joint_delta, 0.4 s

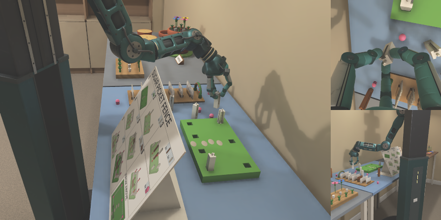R joints -52 18 78 -43 -60 -123, 452 332 102, 25 3 -97, -96 -9 -25, 17, tips 0 -16 152, 14 8 152, -16 9 153. Torso joints 797. Base. Camera 504 -611 559, -24 83 -51, 95 30 5

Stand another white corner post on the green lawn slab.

R497407631408274656485t500509496i491495495m512493494 B500500500
